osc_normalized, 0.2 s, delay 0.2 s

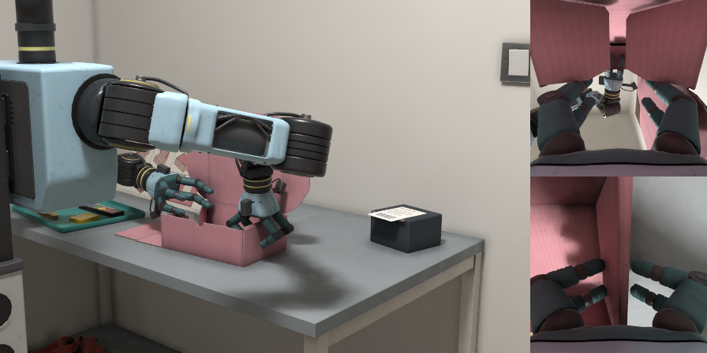R 489 -106 26, 13 7 -99, 11 -99 -5, 27, tips 19 -22 109, 19 21 106, -19 22 106, -19 -22 105. L 477 93 97, 8 -97 -21, 100 8 1, 69, tips 18 43 132, 19 -42 131, -19 -43 131, -19 43 131. Base. Camera -596 -1122 485, 72 66 -20, 68 -73 0

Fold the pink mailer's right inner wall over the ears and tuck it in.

[0.006, -0.013, -0.011, -0.019, -0.007, -0.005, 0.63, 0.000, 0.015, -0.004, 0.000, -0.008, -0.011, 0.000, -0.032, -0.012, 0.000, 0.026, -0.011, 0.000, 0.000, 0.000, 0.000, 0.000, 0.000, -0.26, 0.000, 0.000, 0.000, 0.000, 0.000, 0.000, 0.000, 0.000, 0.000, 0.000, 0.000, 0.000, 0.000, 0.000, 0.000]
